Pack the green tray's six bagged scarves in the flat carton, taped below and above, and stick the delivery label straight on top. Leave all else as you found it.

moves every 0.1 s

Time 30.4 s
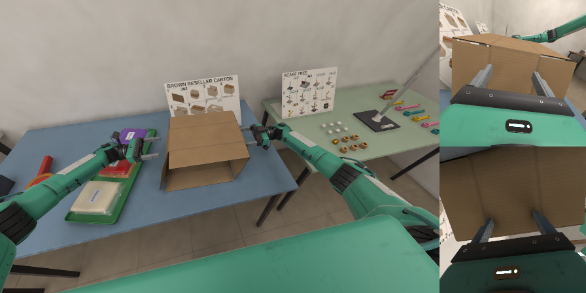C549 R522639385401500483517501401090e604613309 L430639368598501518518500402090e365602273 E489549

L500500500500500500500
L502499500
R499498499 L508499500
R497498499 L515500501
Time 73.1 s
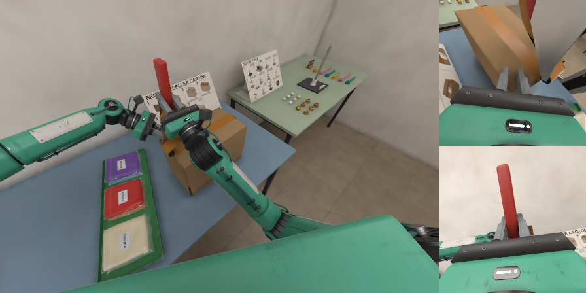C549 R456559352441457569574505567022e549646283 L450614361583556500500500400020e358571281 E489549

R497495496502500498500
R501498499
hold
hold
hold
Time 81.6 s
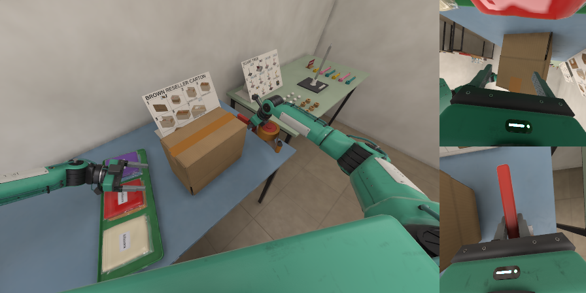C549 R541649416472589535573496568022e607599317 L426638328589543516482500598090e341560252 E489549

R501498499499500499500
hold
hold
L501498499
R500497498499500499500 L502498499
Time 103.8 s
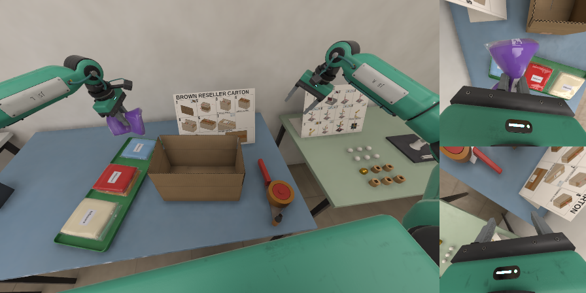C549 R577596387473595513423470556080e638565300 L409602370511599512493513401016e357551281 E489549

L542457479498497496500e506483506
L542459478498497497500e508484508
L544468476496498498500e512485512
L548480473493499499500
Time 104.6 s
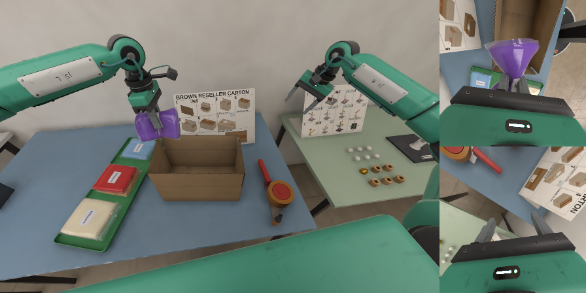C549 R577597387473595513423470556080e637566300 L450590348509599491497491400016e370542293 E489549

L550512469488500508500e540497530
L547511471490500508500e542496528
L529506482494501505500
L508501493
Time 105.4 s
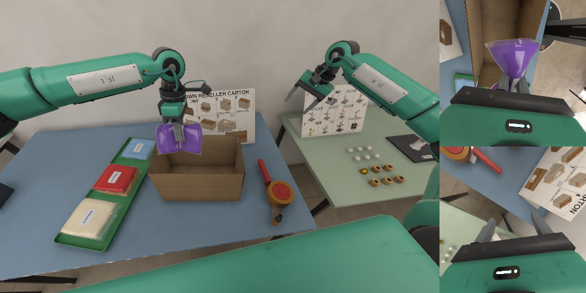C549 R577596387473595513423470556080e637566301 L466594338499598479498479402015e385541304 E489549

L501498499
L500498499
L499498499
hold
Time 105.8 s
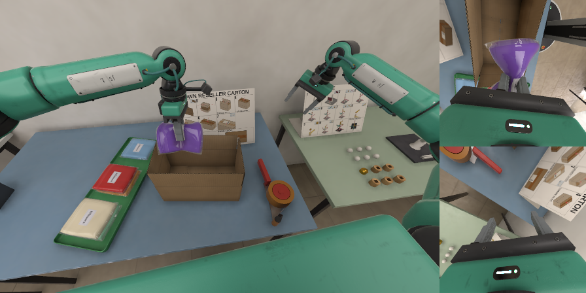C549 R577596387472595513423470556080e637566300 L466593338499598479498479402015e385541304 E489549

hold
hold
hold
hold
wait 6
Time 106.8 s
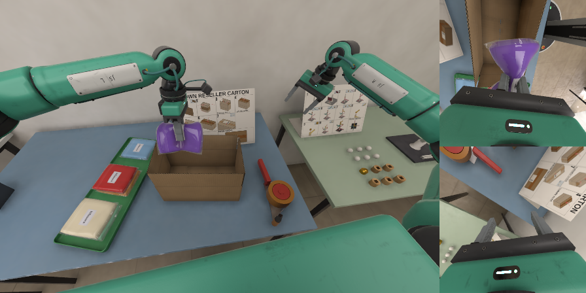C549 R577596387472595513423470556080e637566300 L466593338499598479498479402015e385541304 E489549

hold
hold
hold
hold
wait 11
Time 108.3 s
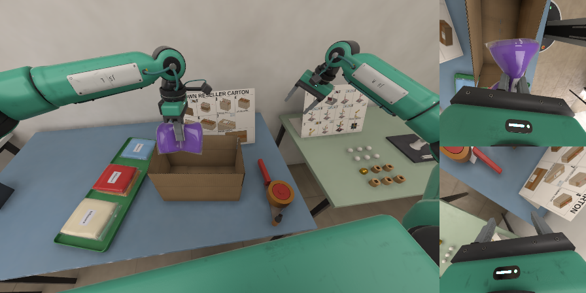C549 R577596387472595513423470556080e637566300 L466593338499598479498479402015e385541304 E489549

hold
hold
hold
hold
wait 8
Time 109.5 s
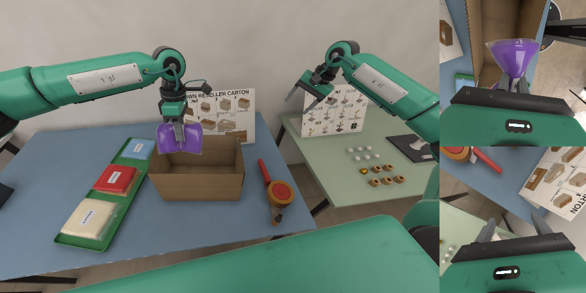C549 R577596387472595513423470556080e637566300 L466593338499598479498479402015e385541304 E489549

L499519499
L498540498
L498549498
L498548499
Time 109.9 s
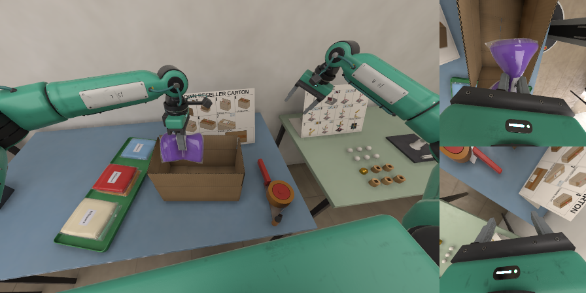C549 R577596387472595513423470556080e637566300 L466607338499598479498479402015e384548304 E489549

L498547498
L497547497
L494546498e499522499
L490547499e500522499
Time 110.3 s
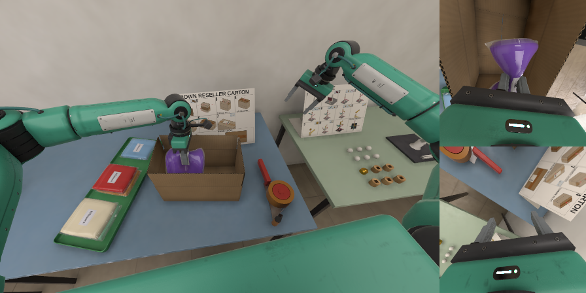C549 R577596387472595513423470556080e637566300 L465628338499598479498479402015e384559305 E489549

Re499497502 L489546499
L489546499
L490544499
L491542500
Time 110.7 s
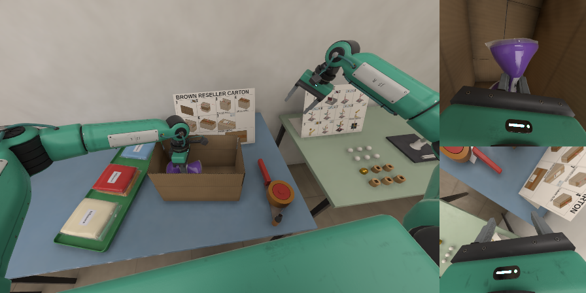C549 R577596387473595513423470556080e637564300 L460649338499598479498479402015e384569303 E489549

L492535501
L494529502
L496525502
L496524502501500500540
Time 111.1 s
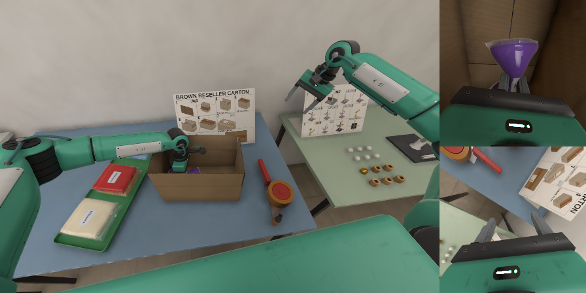C549 R577596387472595513423470556080e637564300 L458663339499598479498479402015e385577302 E489549

L497514502504500500540
L499504501506500500521
L499498502508500500500
L499497502508500500540
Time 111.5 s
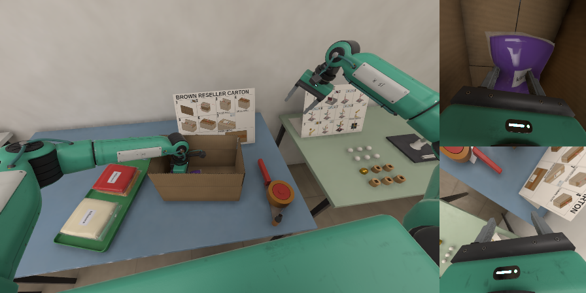C549 R577596387472595513423470556080e637564300 L457667340499599487498487401061e384578301 E489549

L499498501505500500540
L500499500502500500522
hold
L499497499
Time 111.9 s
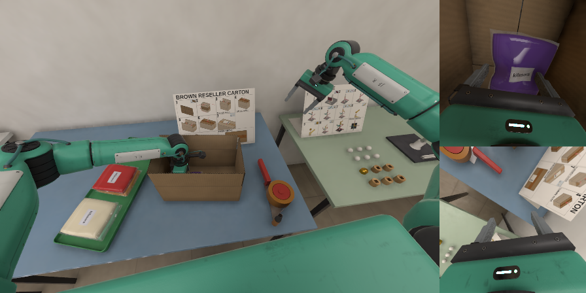C549 R577596387472595513423470556080e637564300 L457666341499600491498491400104e383577301 E489549

L500485498
L501470498
L502456499
L503450499e495472502
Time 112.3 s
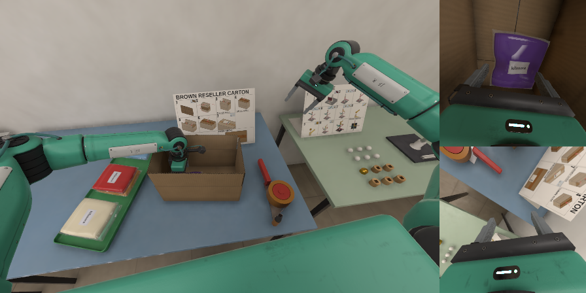C549 R577596387472595513423470556080e637564300 L458655341499600491498491400104e381571301 E489549

L502466499
hold
L499499499
hold
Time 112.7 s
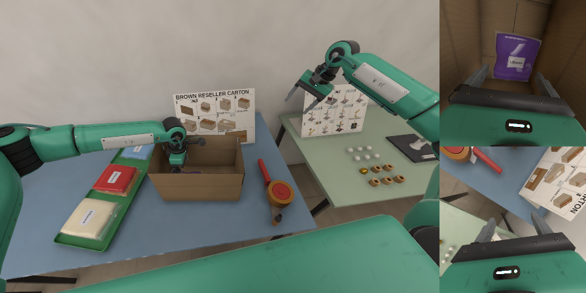C549 R577596387472595513423470556080e637565300 L459646341499600491498491400104e380566302 E489549

hold
hold
L499500498
L498500498
L498500499
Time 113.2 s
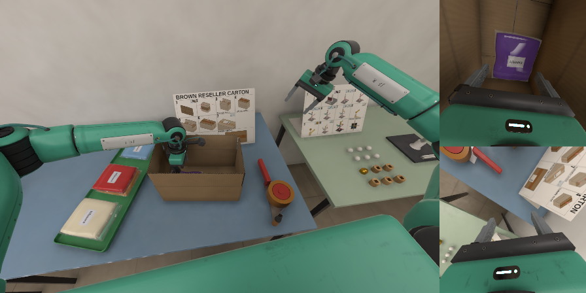C549 R577596387472595513423470556080e637564300 L458647341499600491498491400104e380566301 E489549

hold
hold
L501475499
L502450499
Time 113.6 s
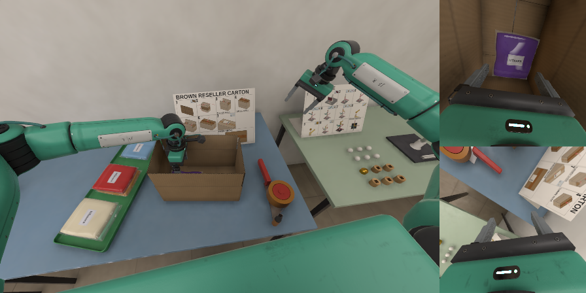C549 R577596387472595513423470556080e637564300 L459640341499600491498491400104e380564301 E489549

L502440499
L503441498
L503441499
L500444501500500499506e499471498
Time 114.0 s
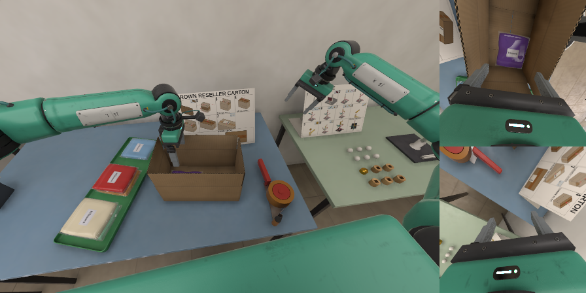C549 R577596387472595513423470556080e637564300 L460614341499600491498491400104e379552301 E489549

L486453509502500498500
L470463518505500498500
L457475525507500497500
L451483529508500496500
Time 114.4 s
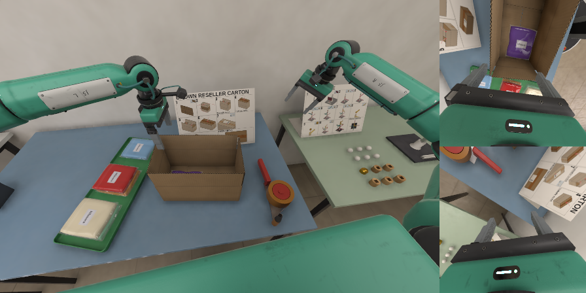C549 R577596387472595513423470556080e637564300 L446600350504600499498499400110e371544295 E489549

L449487531508500497500
L450489530508499497500
L451498529507500497500
L452512527505501498500e488510489
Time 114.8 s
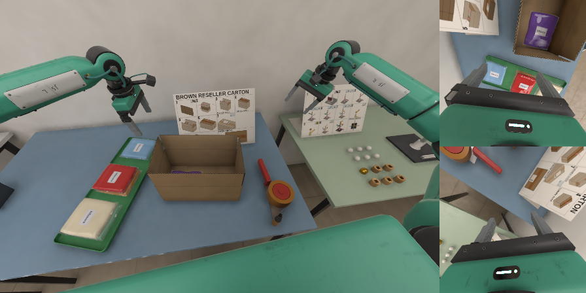C549 R577596387472595513423470556080e637565300 L425598364508599509498510400110e362546287 E489549

L459529523502502498500e494514495
L465542518500502499500
L468548516499503501500
L469548516499503501500
